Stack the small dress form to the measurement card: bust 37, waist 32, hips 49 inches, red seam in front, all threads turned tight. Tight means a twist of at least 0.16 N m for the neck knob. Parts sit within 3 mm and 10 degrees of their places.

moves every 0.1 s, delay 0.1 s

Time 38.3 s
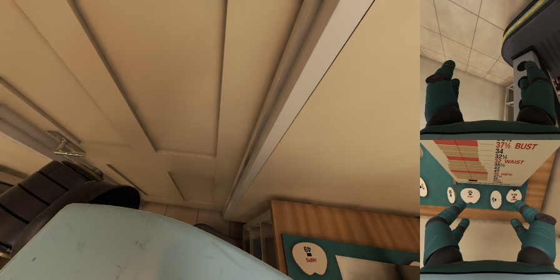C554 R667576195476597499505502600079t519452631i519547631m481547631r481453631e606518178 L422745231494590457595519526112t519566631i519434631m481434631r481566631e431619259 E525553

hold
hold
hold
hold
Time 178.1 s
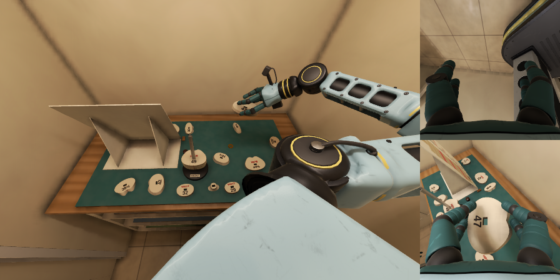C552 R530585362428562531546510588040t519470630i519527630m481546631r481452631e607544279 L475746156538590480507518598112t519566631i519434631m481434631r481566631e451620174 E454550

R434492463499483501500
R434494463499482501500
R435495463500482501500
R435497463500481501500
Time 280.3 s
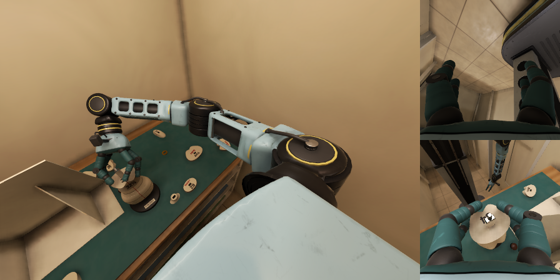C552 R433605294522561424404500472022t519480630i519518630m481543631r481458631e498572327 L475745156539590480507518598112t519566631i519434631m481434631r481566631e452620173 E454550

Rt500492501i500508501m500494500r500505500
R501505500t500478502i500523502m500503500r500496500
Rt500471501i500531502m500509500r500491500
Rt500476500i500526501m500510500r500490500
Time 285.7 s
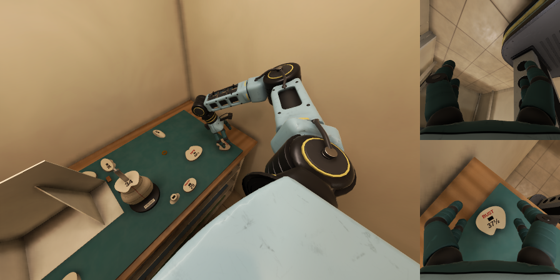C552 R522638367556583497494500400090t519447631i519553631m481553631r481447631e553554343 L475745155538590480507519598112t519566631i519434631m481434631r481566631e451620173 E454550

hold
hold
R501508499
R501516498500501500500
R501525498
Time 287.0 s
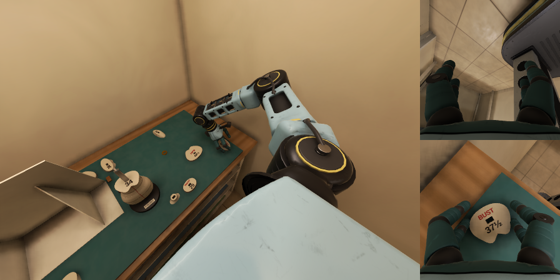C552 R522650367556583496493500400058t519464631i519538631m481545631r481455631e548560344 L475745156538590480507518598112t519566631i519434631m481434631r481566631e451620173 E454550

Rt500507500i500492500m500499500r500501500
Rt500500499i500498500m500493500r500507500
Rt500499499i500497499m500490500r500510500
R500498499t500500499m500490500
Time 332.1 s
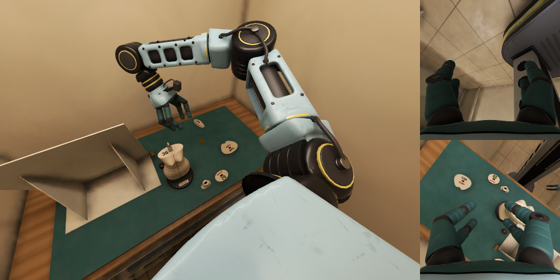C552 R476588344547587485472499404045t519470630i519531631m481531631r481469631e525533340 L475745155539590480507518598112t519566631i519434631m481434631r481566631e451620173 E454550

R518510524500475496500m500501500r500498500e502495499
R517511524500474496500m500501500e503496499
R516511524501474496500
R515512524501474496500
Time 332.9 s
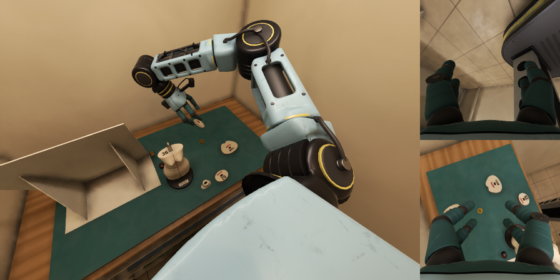C552 R486596361555582515527500404049t519467631i519533631m481532631r481467631e529533340 L475745155539590480507518598112t519566631i519434631m481434631r481566631e451620172 E454550

R511514523502474497500
R510514523502474497500
R509514523502475497500
R508514524503475497500
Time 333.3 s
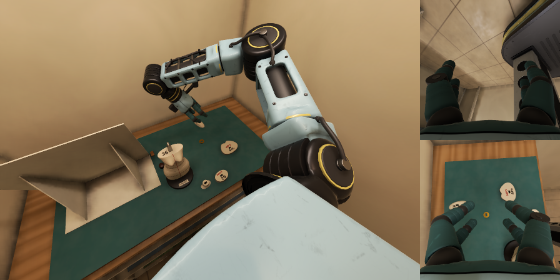C552 R489600368552580530550500414049t519467631i519533631m481532631r481467631e532534341 L475745155539590480507518598112t519566631i519434631m481434631r481566631e451620172 E454550

R507515524503475497500
R506515524503474497500
R505515523503474498500e520513504
R504515523504474498500e523518504
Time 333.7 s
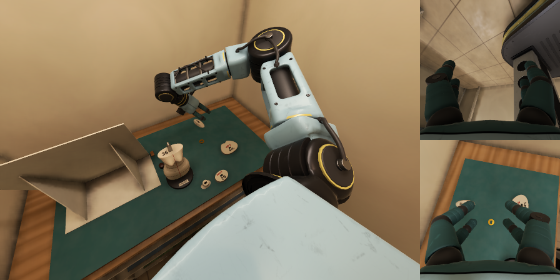C552 R490605377544577546573500431049t519467631i519533631m481532631r481467631e537536342 L475745155539590480507518598112t519566631i519434631m481434631r481566631e451620172 E454550

R504515523504474498500e525521504
R503515524504475498500
R502516523504475499500
R501516523504475499500
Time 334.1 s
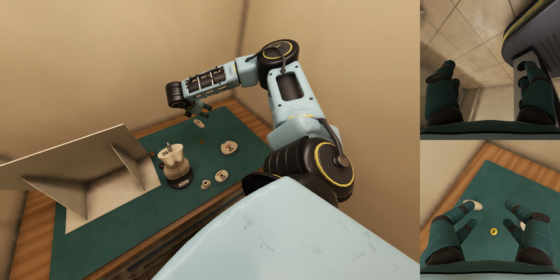C552 R491611386529574561590500457049t519467631i519533631m481532631r481467631e546542343 L475746155538590480507519598112t519566631i519434631m481434631r481566631e452620173 E454550

R499516522504474499500
R499516522504474499500
R498516522504474500500
R497517522504474500500e523515497
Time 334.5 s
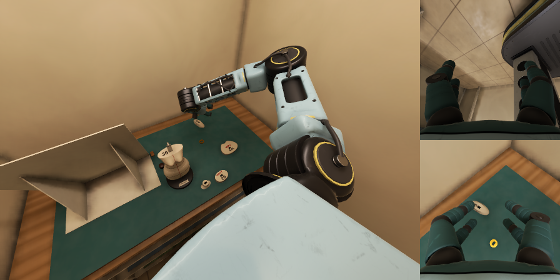C552 R490617394511571569599500485049t519467631i519533631m481532631r481467631e552545343 L475746155538590480507518598112t519566631i519434631m481434631r481566631e452620173 E454550

R496517521504474501500e523518496 Le498500498
R496517521504474501500
R495517521504475501500
R495517521504475501500e508500498
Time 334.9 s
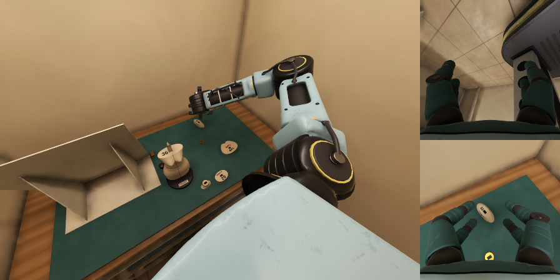C552 R488622400493569572600500510049t519467631i519533631m481532631r481467631e557549342 L475745155538590480507519598112t519566631i519434631m481434631r481566631e451620173 E454550

R494518520504475501500e501495499
R493518519504474502500e498494500
R493518518504474502500e497499501
R492518517504474502500
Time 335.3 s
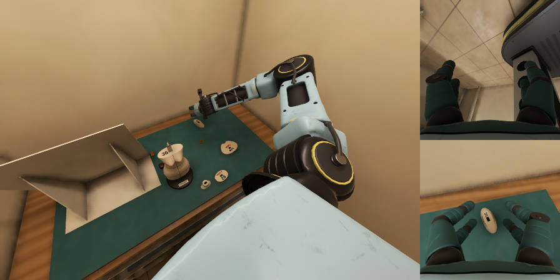C552 R485628407469565570592500540049t519467631i519533631m481532631r481467631e558549342 L475745155538590480507519598112t519566631i519434631m481434631r481566631e451620173 E454550

R493518514503476502500
R495517511503478502500
R497515507502481502500
R499512503501485502500
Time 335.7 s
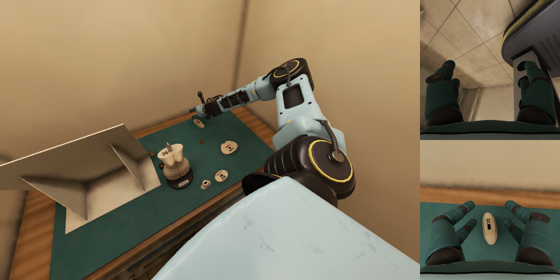C552 R482634411453562563580499560049t519467631i519533631m481532631r481467631e557551342 L475745155538590480507519598112t519566631i519434631m481434631r481566631e451620173 E454550

hold
hold
R500500499
hold
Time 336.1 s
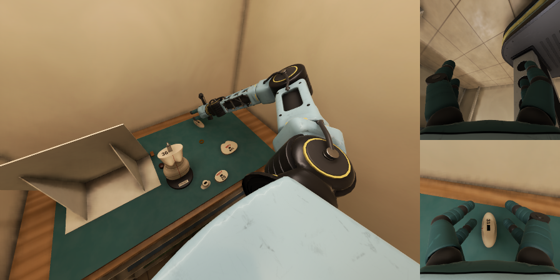C552 R482636412446561558573500568049t519467631i519533631m481532631r481467631e558555342 L475745155538590480507519598112t519566631i519434631m481434631r481566631e451620173 E454550

hold
hold
R499506497501499500500
R499515495
R499524495
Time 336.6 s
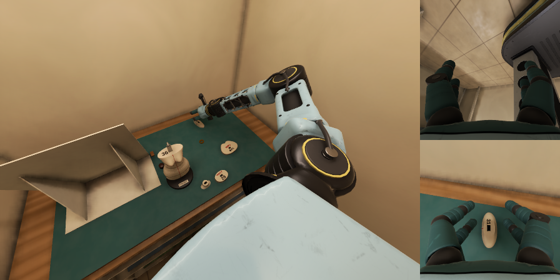C552 R481637412446561558573500568049t519467631i519533631m481532631r481467631e558556342 L475745155538590480507519598112t519566631i519434631m481434631r481566631e451620173 E454550

R500528496
R500526497
R501522498t500506500i500494500m500494500r500506500
R501514498t500501500i500498500m500498500r500502500
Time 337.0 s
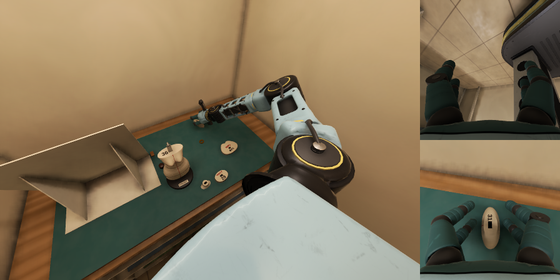C552 R481647411446561557573500569047t519468631i519532631m481531631r481468631e556564341 L475745155538590480507519598112t519566631i519434631m481434631r481566631e451620173 E454550

R500508498t500504500i500492499m500493499r500508499
R500503498t500504500i500495500m500495500r500505500
hold
Rt500504500i500496500m500496500r500504500
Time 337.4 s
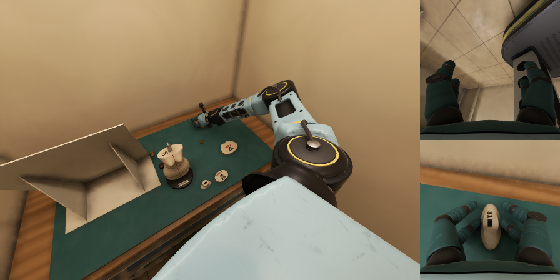C552 R481649411446561558573500569037t519473631i519526631m481526631r481474631e556566341 L475745155538590480507519598112t519566631i519434631m481434631r481566631e451620173 E454550

Rt500504500i500496500m500496500r500504500
Rt500504500
Ri500496499m500496499r500504499
Rt500503499i500493498m500492498r500508498
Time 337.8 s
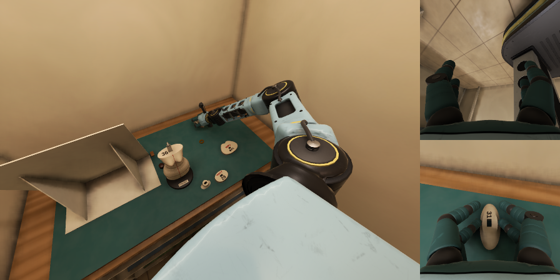C552 R481649411446561558573500569028t519478631i519522631m481523631r481477631e556566341 L475745155538590480507519598112t519566631i519434631m481434631r481566631e451620173 E454550

hold
Rt500504499i500494499m500491498r500509498
hold
hold
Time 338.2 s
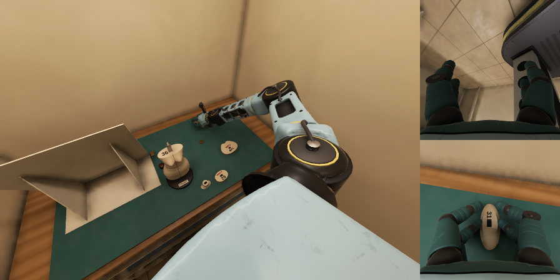C552 R481649411446561558573500569017t519482630i519515629m481522631r481478631e556566341 L475745155538590480507519598112t519566631i519434631m481434631r481566631e451620173 E454550

Rt500497502i500507502m500500501r500500501
R505499502500501500500i500507502e499496501
R512499506500504500500t500497501r500501500e500495501
R522499513500509500500e502495500
R532499518500513500500r500503500e506496499
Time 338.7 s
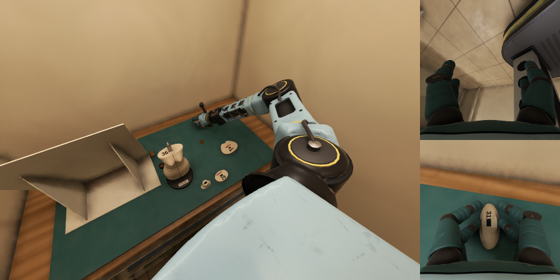C552 R482649412446561558573500568025t519479631i519520631m481522631r481476632e556565342 L475745156538590480507519598112t519566631i519434631m481434631r481566631e451620173 E454550

R539499522500516500500
R543499524500516499500r500504499
R544500525500516499500m500498499
R545500525500515499500
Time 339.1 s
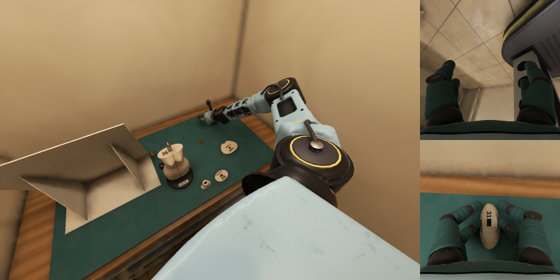C552 R495649419457561566584500554027t519478631i519521631m481523632r481477632e558564341 L475745156538590480507519598112t519566631i519434631m481434631r481566631e451620173 E454550

R544499525500514500500r500504499
R544499525500513500500
R544499525500511500500
R544499525500510500500m500497499
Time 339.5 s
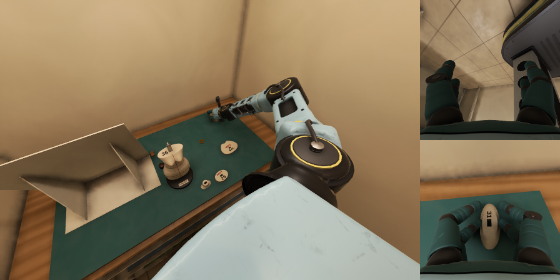C552 R508649427467562571591500542027t519478631i519521631m481523631r481477631e559564341 L475745156538590480507518598112t519566631i519434631m481434631r481566631e451620173 E454550

R545499525500509500500r500505499
R545499525500508500500
R541500523500506499500
R535499519501505499500
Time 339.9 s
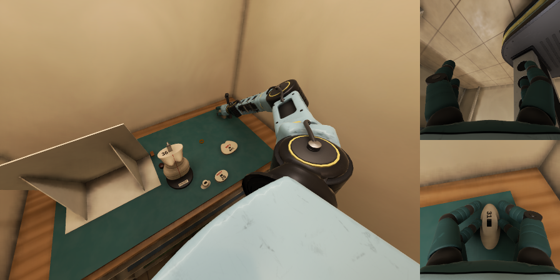C552 R524649437475562574595501532027t519478631i519521631m481522631r481478631e559566340 L475745155538590480507518598112t519566631i519434631m481434631r481566631e451620173 E454550

R525499513
R515499507m500497500
R507499503500501500500
Rr500505498
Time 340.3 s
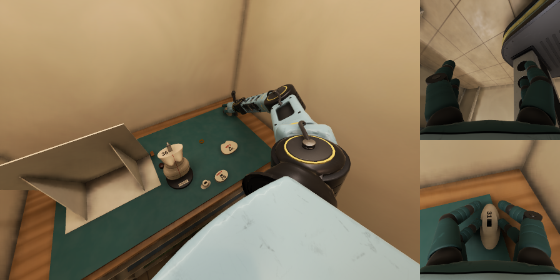C552 R531649441477562575596500529027t519478631i519521631m481522631r481478631e558569340 L475745155538590480507519598112t519566631i519434631m481434631r481566631e451620173 E454550

Rm500496499
Rr500506498
Rt500494500i500507500m500502499r500499499
Rt500489500i500512500m500510499r500492499
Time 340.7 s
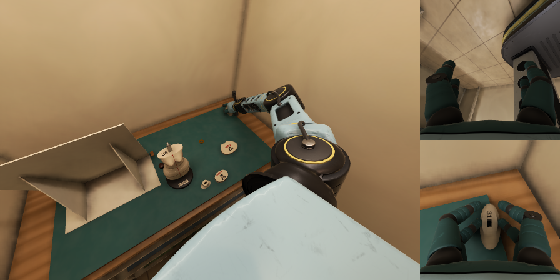C552 R532649441478562575596500528027t519478631i519521631m481522631r481478631e558569340 L475745155538590480507519598112t519566631i519434631m481434631r481566631e451620173 E454550

R499498499m500511500r500490500
Rr500491500
Rm500504500r500495501
R500499498500500502500
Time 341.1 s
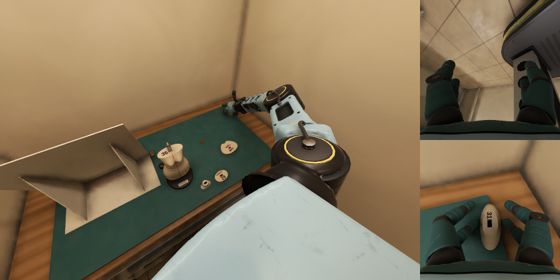C552 R532649441478562575596500528048t519468631i519532631m481532631r481469630e558569340 L475745155538590480507519598112t519566631i519434631m481434631r481566631e451620172 E454550

R501500498499500505500
R502501499499500508500
R504502499498500509500
R505502499498499510500
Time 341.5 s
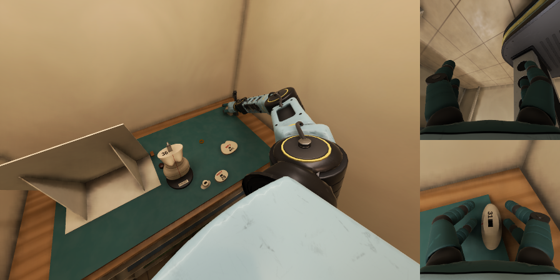C552 R532649441474562574596506528049t519467631i519533631m481533631r481467631e559570339 L475745155538590480507519598112t519566631i519434631m481434631r481566631e451620173 E454550

R505502499498499510500
R504502499498500509500
R503501499498500508500t500505500i500495500m500495500r500505500
R502501498
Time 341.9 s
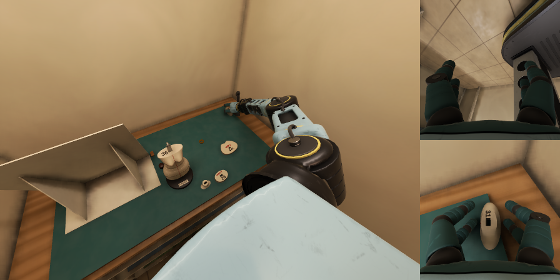C552 R533650441468561573594516528049t519468631i519533631m481533631r481467631e560575337 L475745155538590480507519598112t519566631i519434631m481434631r481566631e451620172 E454550

R501501498t500505500i500495500r500505500
Rt500505500i500495500m500495500r500505500
Rt500505500i500495500r500505500
Rt500505500i500495500m500495500r500505500
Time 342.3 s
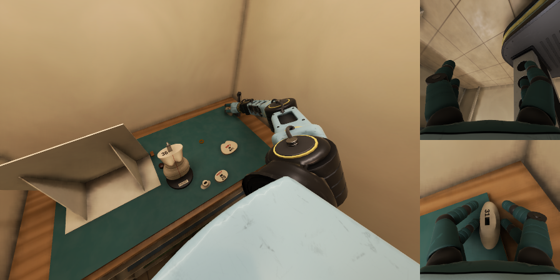C552 R533651441465560572594520528036t519474631i519527631m481527631r481473631e559577337 L475745155538590480507519598112t519566631i519434631m481434631r481566631e451620173 E454550

R500499499t500505500i500495500m500501500r500501500
Rt500505500i500495500m500501500
Rt500505500i500495500
Rt500505500i500495500
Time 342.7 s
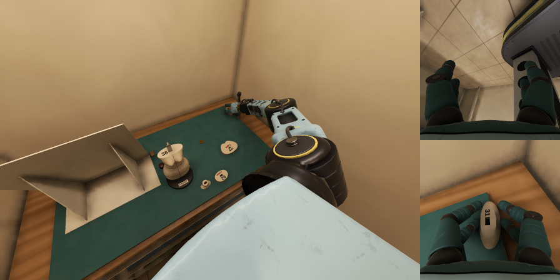C552 R534651441465560572594520528024t519481631i519521631m481528631r481473632e559577337 L475745155538590480507519598112t519566631i519434631m481434631r481566631e451620173 E454550

Rt500505500i500495500
Rt500505500i500495500
Rt500505500i500495500
Rt500504500i500495500
